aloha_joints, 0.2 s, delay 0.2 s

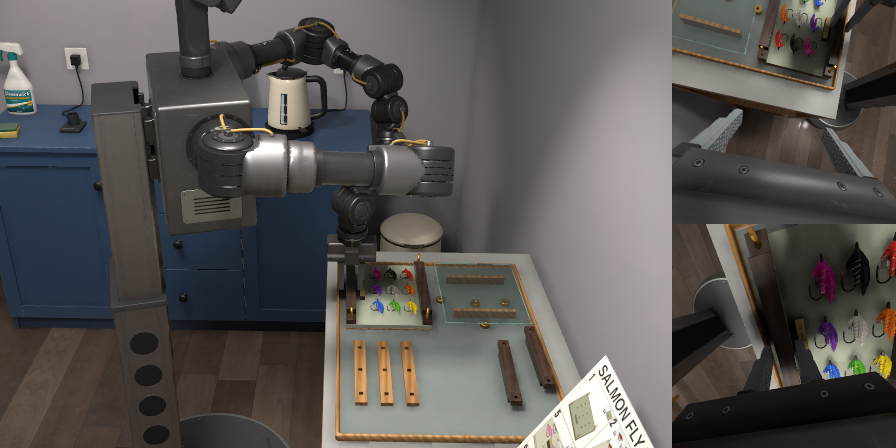R joints 86 9 -115 120 -70 -17 125, 360 -89 869, 0 0 -100, 96 -27 0, 31. L joints 94 33 -107 95 -55 19 50, 527 148 973, -12 -43 -90, -96 27 0, 110. Torso joints 794. Base. Camera -81 -1517 1850, 24 84 -48, 96 -26 1
[1.639, 0.577, -1.873, 1.664, -0.953, 0.339, 0.880, 1.00, 1.494, 0.152, -2.006, 2.100, -1.215, -0.292, 2.187, 0.28, 0.794, 0.000, 0.000, 0.000]

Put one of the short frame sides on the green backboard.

[1.639, 0.577, -1.873, 1.665, -0.953, 0.339, 0.879, 1.00, 1.507, 0.153, -1.996, 2.114, -1.221, -0.280, 2.201, 0.25, 0.794, 0.000, 0.000, 0.000]
